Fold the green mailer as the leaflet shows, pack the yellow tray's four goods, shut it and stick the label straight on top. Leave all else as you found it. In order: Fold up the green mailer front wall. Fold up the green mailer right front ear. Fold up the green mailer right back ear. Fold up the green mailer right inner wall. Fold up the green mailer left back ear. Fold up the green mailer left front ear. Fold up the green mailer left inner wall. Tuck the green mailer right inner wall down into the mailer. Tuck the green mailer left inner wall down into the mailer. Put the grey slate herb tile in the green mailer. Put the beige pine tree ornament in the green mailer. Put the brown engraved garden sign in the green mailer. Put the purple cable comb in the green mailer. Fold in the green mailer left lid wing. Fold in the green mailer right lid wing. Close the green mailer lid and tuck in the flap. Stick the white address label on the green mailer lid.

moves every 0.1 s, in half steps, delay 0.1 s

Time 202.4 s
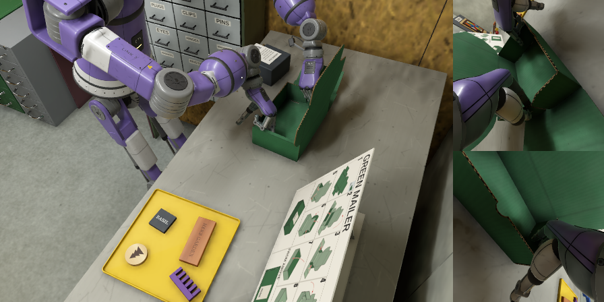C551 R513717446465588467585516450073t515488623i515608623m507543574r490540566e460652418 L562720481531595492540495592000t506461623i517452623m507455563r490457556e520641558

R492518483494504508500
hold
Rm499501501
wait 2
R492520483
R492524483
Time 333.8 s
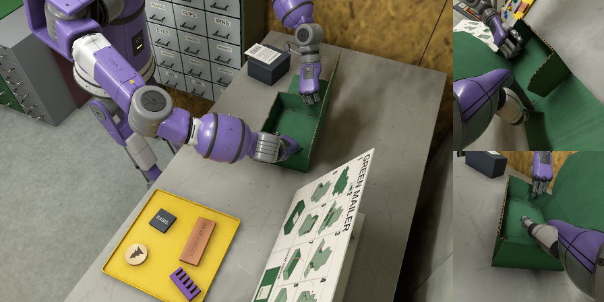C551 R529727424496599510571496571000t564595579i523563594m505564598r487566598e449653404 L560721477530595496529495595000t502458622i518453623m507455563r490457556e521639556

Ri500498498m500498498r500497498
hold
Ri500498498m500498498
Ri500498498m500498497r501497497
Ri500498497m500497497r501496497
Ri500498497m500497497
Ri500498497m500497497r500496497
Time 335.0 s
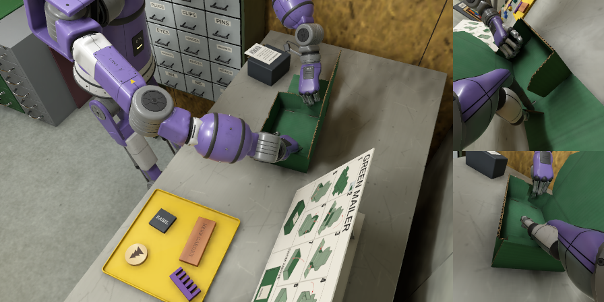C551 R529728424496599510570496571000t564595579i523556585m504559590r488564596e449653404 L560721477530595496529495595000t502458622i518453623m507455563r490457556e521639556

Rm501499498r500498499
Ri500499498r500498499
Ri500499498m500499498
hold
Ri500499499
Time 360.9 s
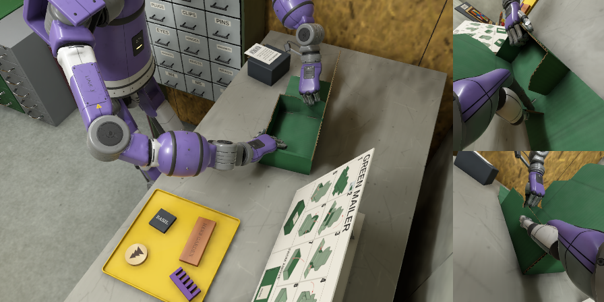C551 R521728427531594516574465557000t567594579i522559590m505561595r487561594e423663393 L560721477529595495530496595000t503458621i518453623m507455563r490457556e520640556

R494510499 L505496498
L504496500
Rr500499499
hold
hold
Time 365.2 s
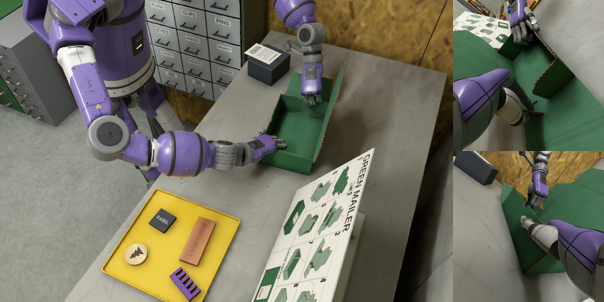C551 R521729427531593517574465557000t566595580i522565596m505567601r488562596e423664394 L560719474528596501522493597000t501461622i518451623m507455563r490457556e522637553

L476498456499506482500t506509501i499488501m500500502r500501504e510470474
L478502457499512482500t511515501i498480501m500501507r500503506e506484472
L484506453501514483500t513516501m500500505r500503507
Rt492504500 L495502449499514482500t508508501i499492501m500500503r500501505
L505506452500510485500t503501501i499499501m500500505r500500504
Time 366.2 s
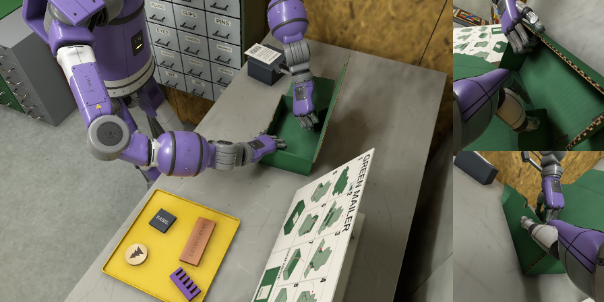C551 R521729427531594516574465557000t565595580i522565596m505567601r488562596e423664394 L558718452551586495530488595018t517477624i515431625m507457574r490460566e524633535

hold
Rt492504499 L503502497t498498500
hold
hold
hold
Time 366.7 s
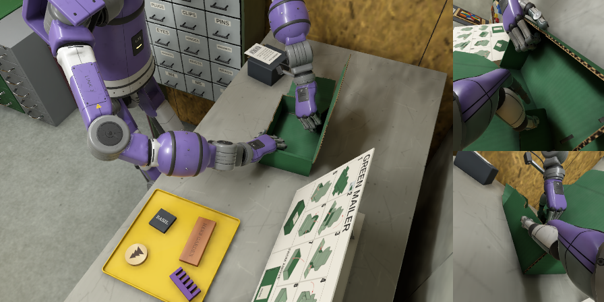C551 R521729427531593516574465557000t564596580i522565596m505567601r488562596e423664394 L559718451551586495530488595016t516475625i515431625m507457574r490460566e523634534

Lt499500499
hold
L500502500t499500499
L488502517
L479498537t499500500
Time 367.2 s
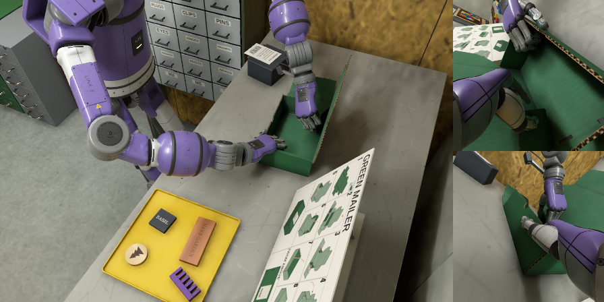C551 R521729427531594516574465557000t564596580i522565596m505567601r488562596e423664394 L559718451551586495530488595016t515475624i515431625m507457574r490460566e524634534

L481494546499494506500
L492490547497486512500e500484548
L505488546496480518500t500500501e500480544
L513484543495478522500
L513474539492474523500
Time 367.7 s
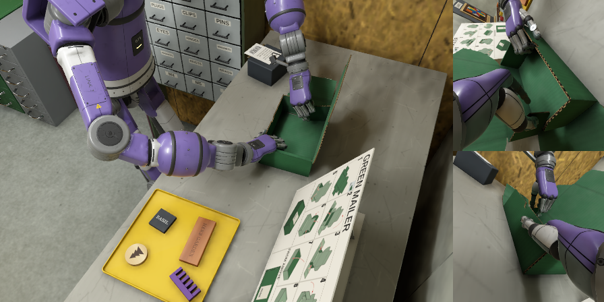C551 R521729427531594516574465557000t564596580i522565596m505567601r488562596e423664394 L555715463545589497523492597017t514476624i515431625m507457574r490460566e524631547

Rt493504500 L507466527491472520500
L503460521490472517500
L501456516491472516500
Rt494503499 L500452515488472517500
Rt492504499 L499456513489474515500
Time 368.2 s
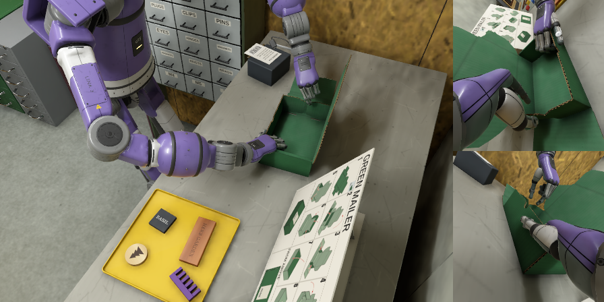C551 R521729427531593516574465557000t564596580i522565596m505567601r488562596e423664393 L556705471530595498498502600017t515476625i515431625m507457574r490460566e522627558

L501476507493484510500
Rt494503499 L502492501
hold
hold
hold
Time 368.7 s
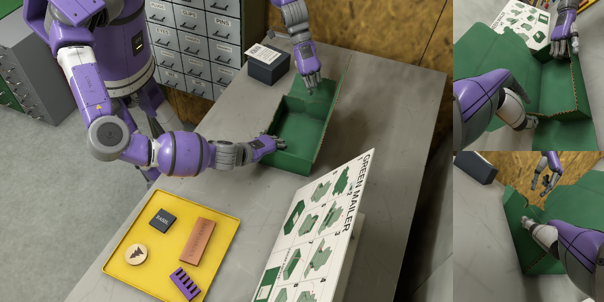C551 R521729427531593516574465557000t564596580i522565596m505567601r488562596e423664393 L555699473523597496486507599016t515475625i515431625m507457574r490460566e520625564

Rt494503499
L506502496
L508500493
Rt494502500
hold
hold
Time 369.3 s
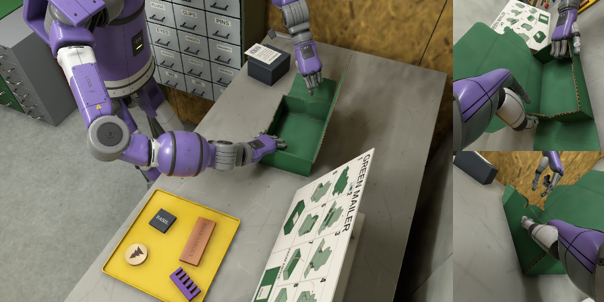C551 R521729427531593516574465557000t564596580i522565596m505567601r488562596e423664393 L555699472523597496486507599016t515475625i515431625m507457574r490460566e521625563

Lt503499500i500497500
Lt526487498i500480500m499499513r500501505
Lt547467486i503454492m497477542r499494530
Rt494503499 Lt547449470i507440479m495427546r495456552
Lt522442458i509454477m499398513r493411535
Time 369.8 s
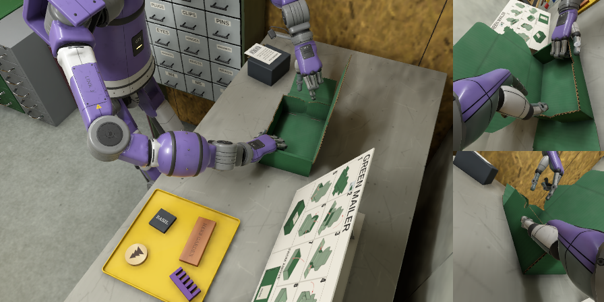C551 R521729427532593516574465557000t564595580i522565596m505567601r488562596e423664393 L555699472523597496486507599018t553455618i516396622m504446607r490459588e521625563

Lt495452462i509473480m501421487r494408501
Lt486471477m502464481
Rt493504500 Lt495491492i502499499m501494496r500481486
Lt498499501i499515511m500508506r500495495
Rt494503500 Lt502503503i498539514m500531514r501514508
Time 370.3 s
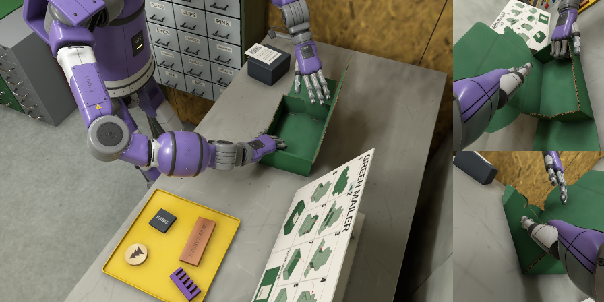C551 R521729427531593516574465557000t564596580i522565596m505567601r488562596e423664393 L555699472523597496486507599027t561398575i526360601m504352608r483360602e521625563

Lt504505504i497548506m500550508r503541513
Li498539496m501550496r503551505
Li499522492r502541495
Lt501501500
Lt500501501m500503498r501508496
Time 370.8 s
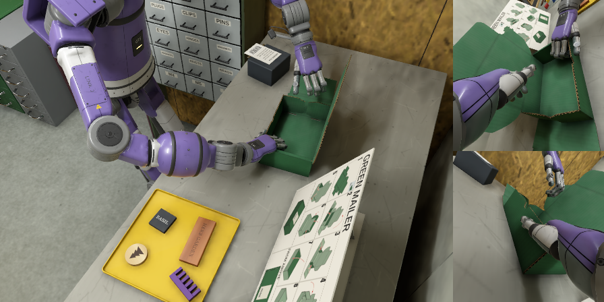C551 R521729427531593516574465557000t564596580i522565596m505567601r488562596e423664393 L555699472523597496486507599000t564403579i523418606m505414613r486416609e521625563

Lr501503498
L507506519502502501500
L515510559506508501500
L519514594508512502500r500501500e476492557
L521516608508512502500
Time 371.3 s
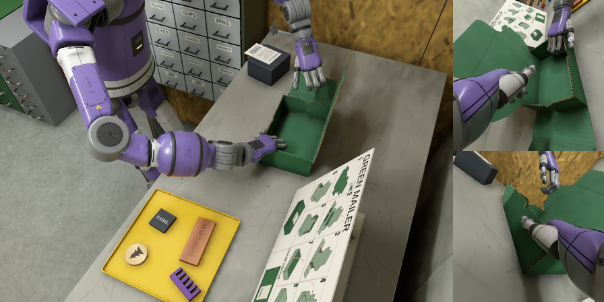C551 R521729427532593516574465557000t564596580i522565596m505567601r488562596e423664393 L557700481523597498489505599000t564404580i523420605m505416611r487421606e519625567

L522516607507512503500
L521520608509514504500
L521518604510514502500
L520520606510514502500
Rt495502499 L520530601508512502500
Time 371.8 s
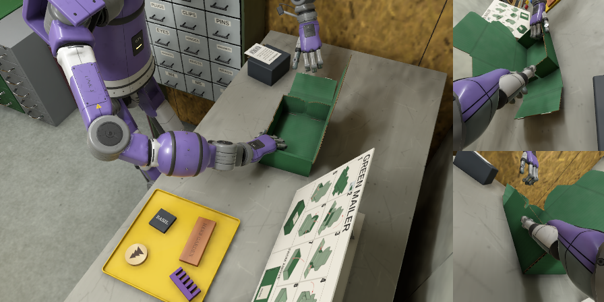C551 R521729427531593516574465557000t564596580i522565596m505567601r488562596e423664394 L561704510521598502501498600000t564404580i523420605m505416611r487422606e511627583

L519548594
L515562573e491514509
L512570547502502501500
Rt494503500 L507570519
L502574501
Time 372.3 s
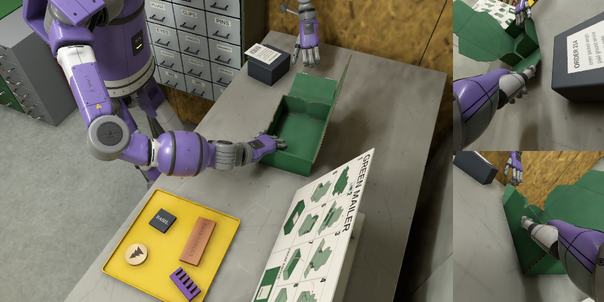C551 R521729427531594516575465557000t564595579i522565596m505567601r488562596e423664394 L565717530521598504506495600000t564404580i523420605m505416611r487422606e507631587

L502558492
L501530494
hold
hold
Rt494503500
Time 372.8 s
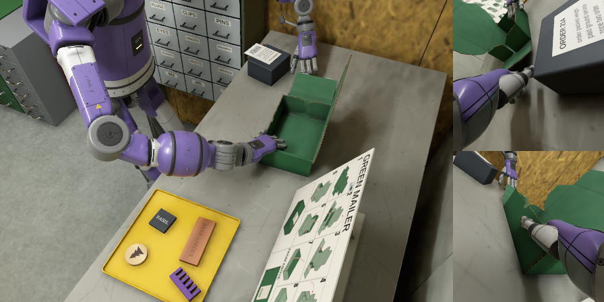C551 R521729427531593516574465557000t564596580i522565596m505567601r488562596e423664394 L564727529521598504506495600000t564404580i523420605m505416611r487422606e509636584

hold
L501502489
L493498473
L487494457
L487486452497500501500
L486482454495500502500e507486494
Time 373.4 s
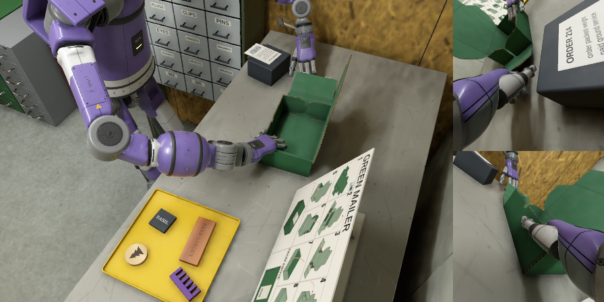C551 R521729427531593516574465557000t564596580i522565596m505567601r488562596e423664394 L562725524521598504506495600000t564404580i523420605m505416611r487422606e509636583

L486482458495500502500
L485482456494500504500
L485482456494500504500
L488482455494500504500
L487484457492502503500
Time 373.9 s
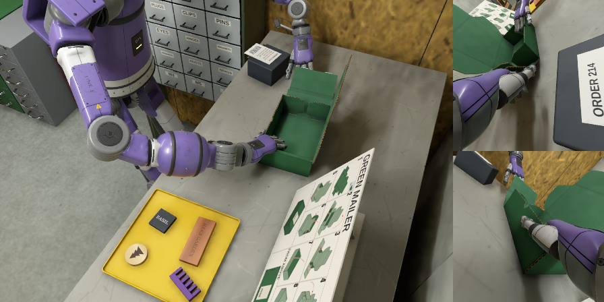C551 R521729427531593516574465557000t565596580i522565596m505567601r488562596e423664394 L557720513519598498506501600000t564404580i523420605m505416611r487422606e510633582

L487486457489500504500
Rt493503500 L485486456489500506500
L485488456489500506500
L485490456489500504500
L486492454489500504500i500499499
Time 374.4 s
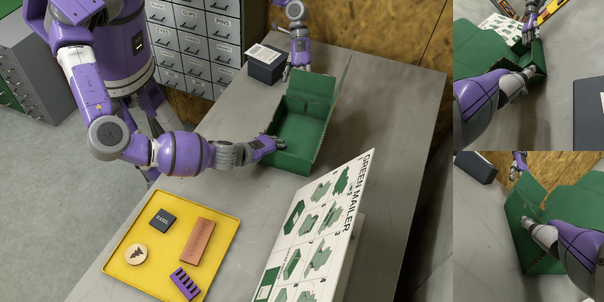C551 R521729427531593516574465557000t565596580i522565596m505567601r488562596e423664394 L553716501515598489506510599000t564404580i523420605m505416611r487422606e511633581

L486490454489500506500e508502486
L484490453491500505500
Rt493503500 L484490453494500504500
L484492453495502502500
L486492454
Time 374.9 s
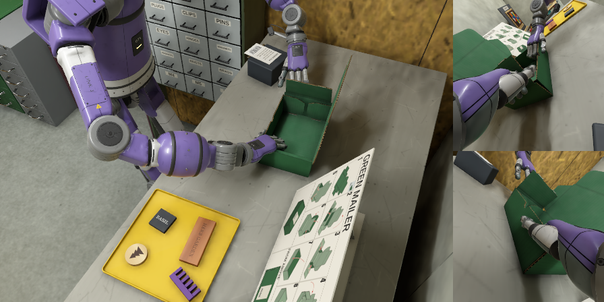C551 R521729427531593516574465557000t565596580i522565596m505567601r488562596e423664394 L548713490511598481505518598000t564404580i523420604m505416611r487422606e513634577

L487494461
L493498477i501499501
hold
Lm500497500
Lm500496500
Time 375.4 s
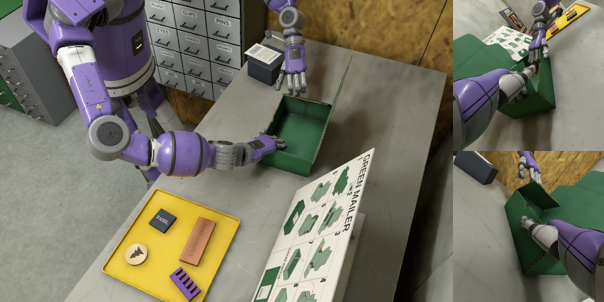C551 R521729427531593516574465557000t564596580i522565596m505567601r488562596e423664394 L545711484511597479505520598000t564404580i523420605m505418611r487422606e515633574

L500506491502500501500
L496508480
L493510473m501497501
L492514470m501496501
Rt493503501 L491522472m501495502
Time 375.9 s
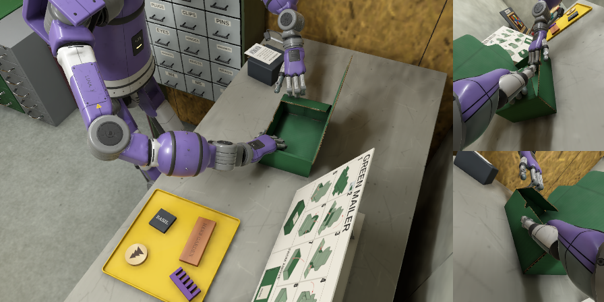C551 R521729427531594516574465557000t564596580i522565596m505567601r488562596e423664394 L544711481511597479505521598000t564404580i524420605m505418609r487422606e516633572

L492530474m501495503
L495536482m500494504
L497536488i499500500e507512479
Rt494502500 L500536491e506512483
R491540500 L501540494m500502499
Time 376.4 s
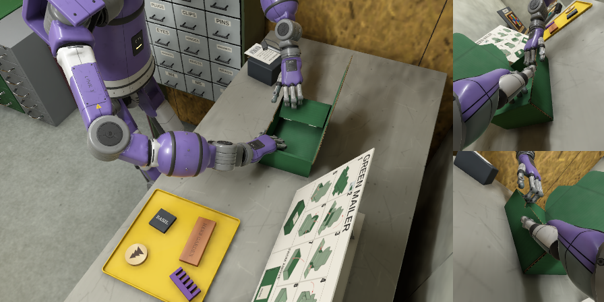C551 R521729427531594517574465557000t564596580i522565596m505567601r488562596e423664394 L542716475512597479506521598000t564404580i523419605m505412613r487422604e518635567

L502544496m500504499
L501542498m500503499
L503532499m500502499
L504520502
Lr499504500
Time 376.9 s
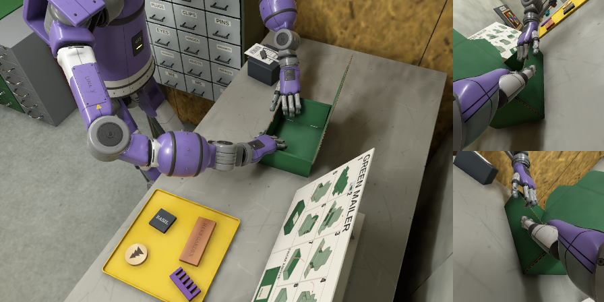C551 R521729427531594517574465557000t564596580i522565596m505567601r488562596e423664393 L541724474511597479506520598000t564404580i523419605m505416611r487419606e518640564

hold
hold
Lr500504500
hold
hold
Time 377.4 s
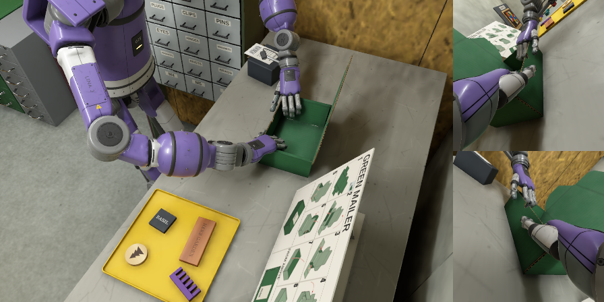C551 R521729427531594517574465557000t564595580i522565596m505567601r488562596e423664394 L541724474511597480506520598000t564404580i523419605m505416611r486421606e518641564

hold
L504514500r501503499
L506524501
L506530501
Rt494503500 L506528501
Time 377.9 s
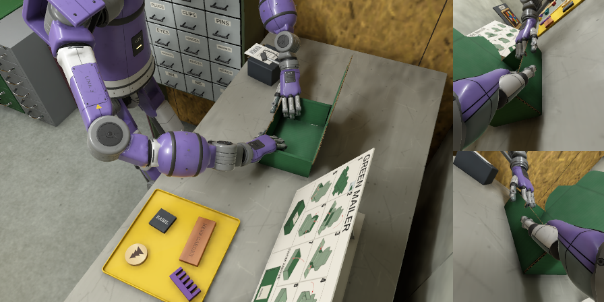C551 R521729427531594517574465557000t564595580i522565596m505567601r488562596e423664394 L542727474511597480506520598000t564404580i523419605m505416611r487421606e518643564

L505520502
L505512504
Lr499506500
hold
Li500508496m500509496r499505500
Li500520486m500522485r500503500
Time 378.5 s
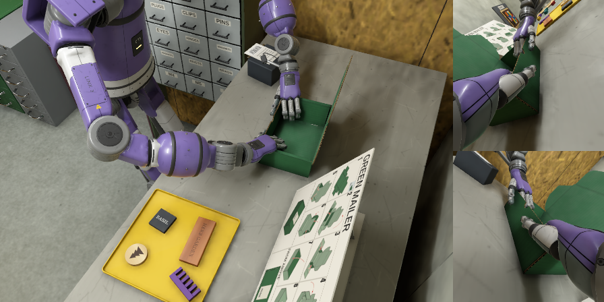C551 R521729427531594516574465557000t564596580i522565596m505567601r488562596e423664394 L541728474512597479506520598000t564404580i523420605m505416611r487419606e517645563

Li500517487m500519486r500507495
Li500503498m500504498r500507495
Li499503498m500504497r500506496
Li500503497m500505497
Rt493503500 Li500504497r500507497
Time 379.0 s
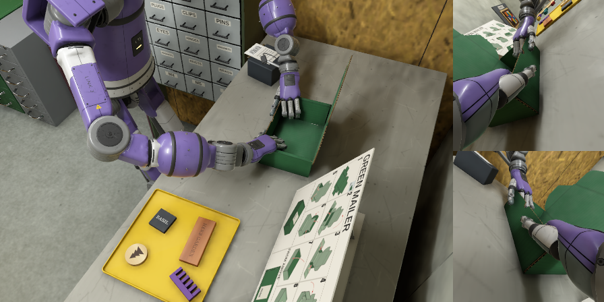C551 R521729427531594516574465557000t565596580i522565596m505567601r488562596e423664394 L541729473511597480507520598000t564404580i522434595m505428603r487423603e517645563

Li500504496m500506496
hold
hold
Lr501506497
Li500503498
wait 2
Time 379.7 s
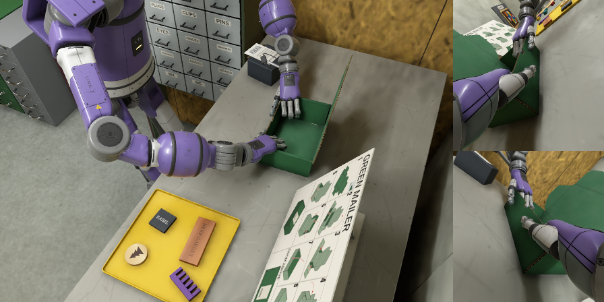C551 R521729427531594516574465557000t564596580i522565596m505567601r488562596e423664394 L541729473511597480507520598000t564404580i523436592m506429601r487425601e517645563

Rt493502500 L509508513i499504496m499506496r500507496
L510506516m499506495
L513506519m500505497r500506498
Rt493503500 L513504519i500503497m500504497r500505498
L514504522i501503497m500504497r500505498
L514504522
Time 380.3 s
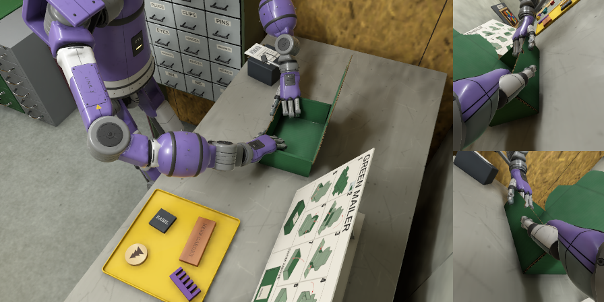C551 R521729427531594516574465557000t564595580i522565596m505567601r488562596e423664393 L541729474511597480507519598000t564404580i522437589m505431599r487427600e517645563

Li500503497m500504497
Li499503497
Rt492504500 Lm500504497
Li500503497m500504497
Li501503497m500504497
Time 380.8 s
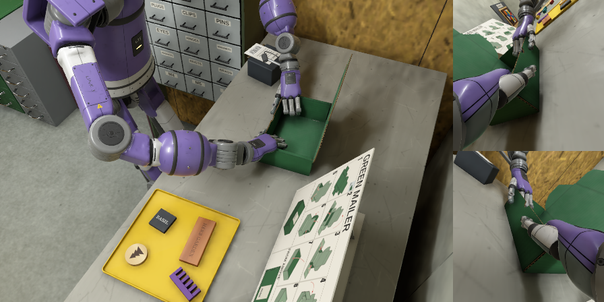C551 R522729428531594516574466558000t564596580i522565596m505567601r488562596e424663393 L542729476511597481507518598000t564404580i522438587m505432597r487428600e517645564

Rt493503501 Lr500504498
Li500503497m500504497
R488538492 L509504513i499503497
R487540490 L510504516
R486540487 L511504518i500503497m500504497r500504498
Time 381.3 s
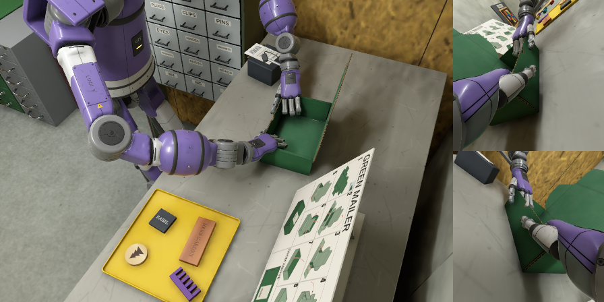C551 R522729428531594515574466558000t564596580i522565596m505567601r488562596e424663393 L542729476511597481507519598000t564404580i523439586m505433597r487429599e517645564

R484540486 L513504519i500503497m500504496
L513504519i500503497
Rt493502500 Lt498499499i500503497
Lt497498499r500504498
Lt496498499
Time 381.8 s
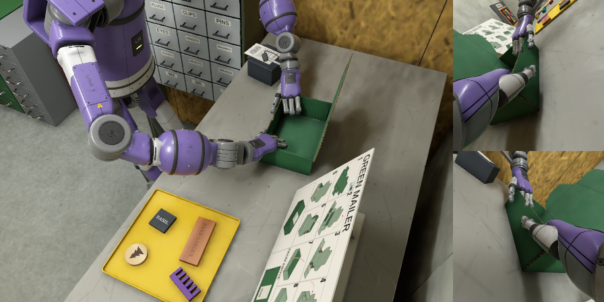C551 R522729428530594515574467558000t564596580i522565596m505567601r488562596e424663393 L542729476512598481507518598000t564404580i522438585m505433595r487429599e517644564

Lt495498499i500503497
Rr500500499
Rt493503501 L512504517497496503500t496498499
L510502516502496501500t496499499
L512502517508496497500
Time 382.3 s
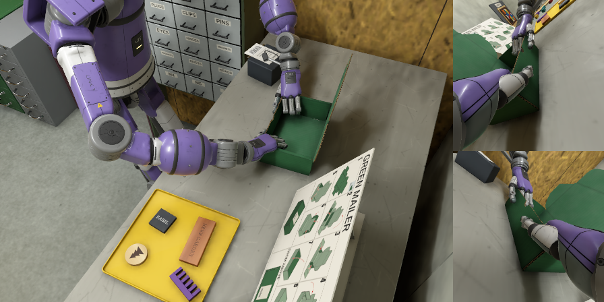C551 R522729428530594514575467558000t565595580i522565596m505567601r487563596e424663393 L542729477512598483507517598000t558401578i523438584m505433595r487429599e517644564

L511502514511496496500t499500500e516460485
L509502513512496497500t502501501i500502497m500504496
L506502511512496497500t505502502i500502497r500504498
L509502515513496495500t505502502
L510504516t500500501i500502497r500505498
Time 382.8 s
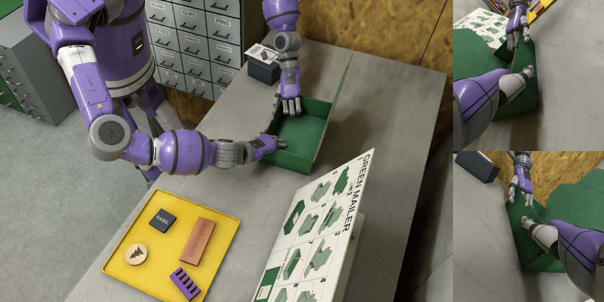C551 R521729428530594515575467558000t564596580i522565596m505567601r487563596e424663393 L543728478517598495508504600000t561403579i523439582m505433594r488429599e522631555

Lt496498499i500502497
Rr500499500 Lt496498499i500502497
Li500502497
Lt499500500i500502497
Li500502497
L509508513
Rr501499500 L505510509492496503500i500502497
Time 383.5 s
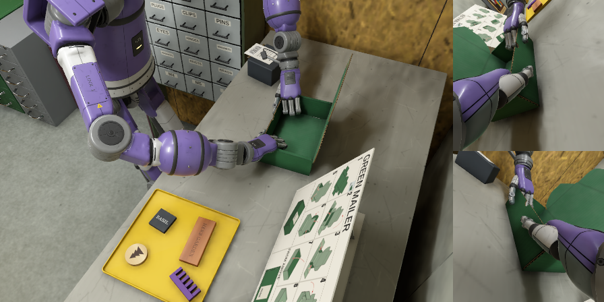C551 R521729428530594515574467558000t564596580i522565596m505567601r487563596e424663393 L543727478518598497508501600000t559402579i523439579m505433594r488429598e523627552

R486540492t494502501 L505510509487496505500
L505510509484498506500t501500500i500501497
R488540492 L507506508484498506500t503501501m500503497r500504498
Rr499500500 L506506507481496507500t505502501i500501497m500503497
L506508507481496507500
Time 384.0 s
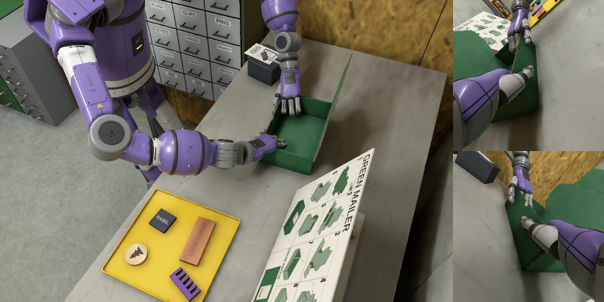C551 R522729428530594515574467558000t565595580i522565596m505567601r488562596e424663393 L543728478514598489508510599000t560402579i523440575m505434593r488430598e520638561

R487540494 L506510507i500501498
L504512506492498503500
R489540495 L505516504m500501499
L503518503
L503522503
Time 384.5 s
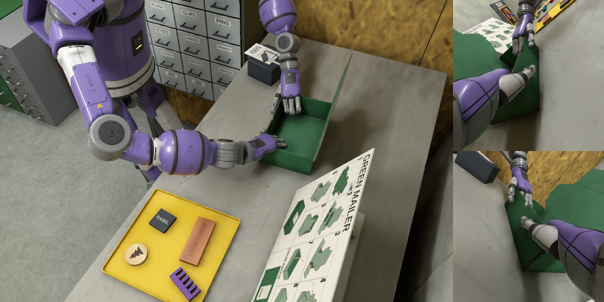C551 R522729428530594515574467558000t565595580i522565596m505567601r487562596e424663393 L542729477512598482506518598000t564404580i523440573m505436592r488432597e517645564

L502526501r500501500
Rt493503500 L500528500
L500532500
L500532500
Rt494503499
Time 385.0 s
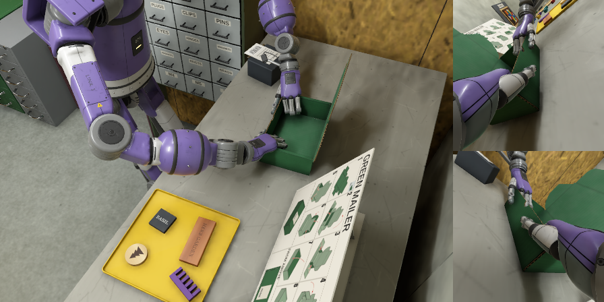C551 R522729428530594515574467558000t564595580i522565596m505567601r487562596e424663394 L542729476512597480506519598000t564404580i523440573m505436591r488433597e516646564

hold
hold
hold
hold
R491536496 L499512497
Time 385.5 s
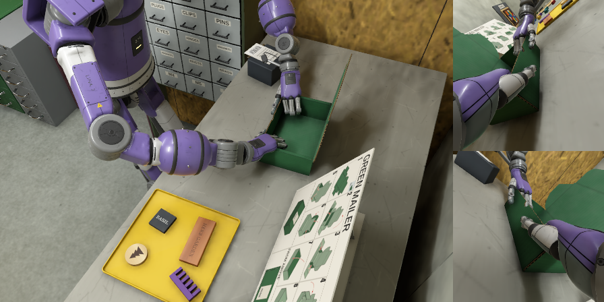C551 R522729428530594515575467558000t565595580i522565596m505567601r487562596e424663394 L542729476512597479506520598000t565404580i523440573m505436591r488433597e516647565

R492534498 L499492493i500501503m500500501r500501499
R492532498 L496464485i499497516m500494510r500498503
R491528500e492518512 L491434481i499485528m500486516r499492506
R493526501 L487412490i500480526m500484516r499489508
R494524504t494503499 L488406503499498502500i501486512m500487508e505414518
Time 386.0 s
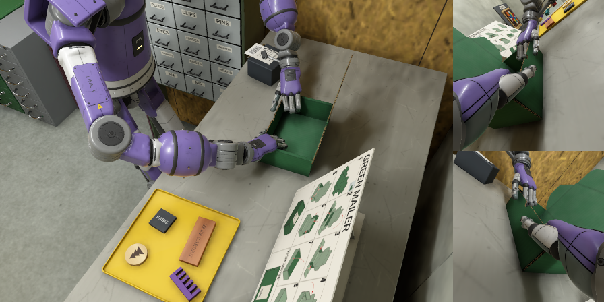C551 R522729428531594516575466557000t564596580i522565596m505567601r487562596e424663393 L541722474511597480506519598000t564404580i522437591m505430602r487430600e518639565

R496520505t495503499 L495426511499492511500i501491504m500492504e496440523
R493518506 L505450513497486521500e491474524
R473518505503502499500 L508472512496480527500e491496520
R452518504502506501500 L508484510496478529500e493504516
R436520506502506501500t498502499 L510486511495476531500
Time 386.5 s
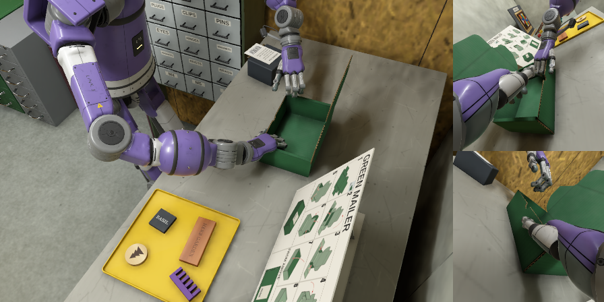C551 R521729428531594516575465557000t561597580i522565596m505567601r487562596e423662392 L540704476502598479494521598000t564404580i523420604m505416611r487422605e518626570

R431522506504504502500t501500500 L510490511497476531500
R430524508504504502500t504498501 L512490512495476531500
R432524509502506501500t504497501 L514488513496476529500
R432522509 L515490516495476531500
R432522509503504503500t502499500 L515488516495476531500
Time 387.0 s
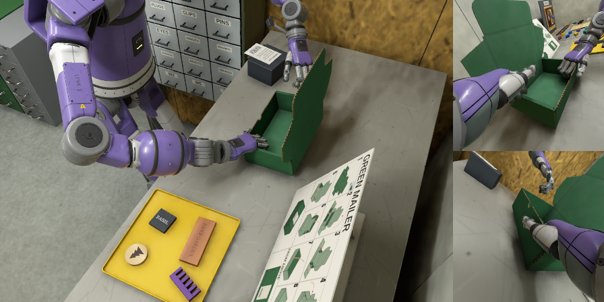C551 R507728428533593514578465552000t562597580i522566596m505567601r487563596e412656386 L542700479481594473467520592000t564404580i523420605m505416611r487422605e516628574

R431524511503506503500 L513490515496476529500
R431524512 L513490515496476529500
R428522513503504503500i500498499 L513490515495476531500
R432522513503504503500r501498499 L511490514496476529500
R453522512504504502500 L511488514496476529500
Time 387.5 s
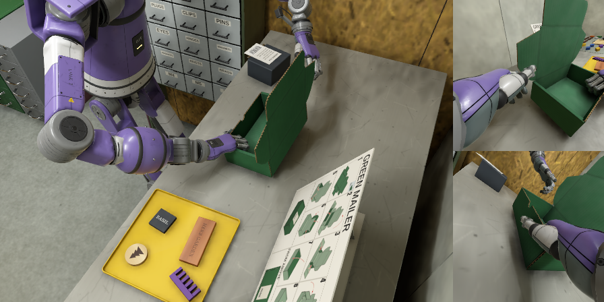C551 R492728429533593513580465549000t564596580i522566596m505567601r487563596e407646381 L545696483463585462443512581000t564404580i523419605m505416611r487422605e514628578

R474522510 L513488515496476529500e491510516
Ri501499500 L513488515495476531500
L510492516496478529500
L507492508497486516500
Rr499498498
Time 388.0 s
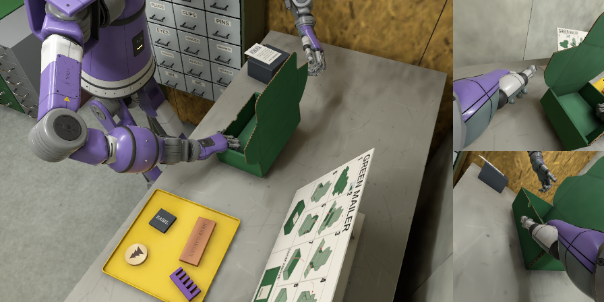C551 R488728429534593512581465547000t564596580i523565596m505567601r488563596e404645380 L548692487452571449426497567000t564404580i523419604m505416611r487422605e512629581

hold
hold
Ri500499500 L500502500
Ri500505504m500507505r499504503
R490522508i500508505m500509506r499506504
